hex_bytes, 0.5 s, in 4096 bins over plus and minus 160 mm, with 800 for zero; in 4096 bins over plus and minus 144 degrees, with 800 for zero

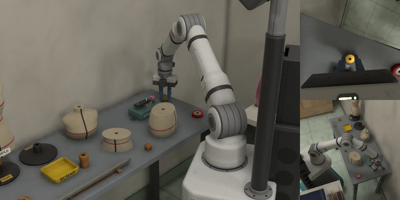R 54 955 1905, 0 100 -1, 94 0 -34, 27. Base. Camera 984, -1 45 89, 100 2 0

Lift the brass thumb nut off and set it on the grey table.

8037FD87D7FF7FD7FFFFF800800800
